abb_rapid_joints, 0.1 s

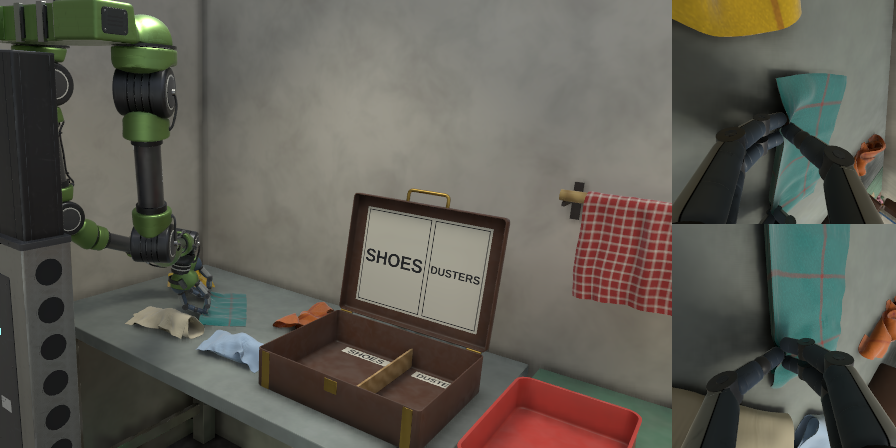R joints -37 1 81 8 -83 81, 426 -32 812, 37 -37 -85, 60 -60 52, 0, tips 0 -9 144, 12 4 145, -12 4 146. L joints -2 -2 70 87 -40 78, 540 81 811, 37 -37 -85, 60 -60 53, 0, tips 0 6 146, 12 -6 147, -12 -7 147. Torso joints 756. Base. Camera -783 -1378 1532, 80 56 -23, 58 -81 5
T_ROB_R: MoveAbsJ [-36.9,1.3,80.8,8.4,-83.1,80.6], vmax, fine, tool0;
T_ROB_R: g_MoveTo 0.0;
T_ROB_R: Set_thumb [0.0,-8.6,143.9];
T_ROB_R: Set_index [11.5,4.4,144.9];
T_ROB_R: Set_middle [-11.5,3.9,145.9];
T_ROB_L: MoveAbsJ [-2.4,-1.5,70.3,86.7,-40.3,78.1], vmax, fine, tool0;
T_ROB_L: g_MoveTo 0.0;
T_ROB_L: Set_thumb [0.0,5.7,145.9];
T_ROB_L: Set_index [11.5,-5.9,147.2];
T_ROB_L: Set_middle [-11.5,-6.7,146.6];
Set_torso [756.2];
Set_base [0.0,0.0,0.0];

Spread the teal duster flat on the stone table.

T_ROB_R: MoveAbsJ [-37.7,1.2,80.2,8.6,-82.4,81.4], vmax, fine, tool0;
T_ROB_R: Set_thumb [0.0,0.2,139.7];
T_ROB_R: Set_index [11.5,-1.8,142.5];
T_ROB_R: Set_middle [-11.5,-4.6,142.5];
T_ROB_L: MoveAbsJ [-1.8,-1.8,70.1,87.0,-40.8,77.4], vmax, fine, tool0;
T_ROB_L: Set_thumb [0.0,-8.7,138.5];
T_ROB_L: Set_index [11.5,5.9,142.1];
T_ROB_L: Set_middle [-11.5,3.5,142.1];
Set_base [-0.1,0.0,0.0];
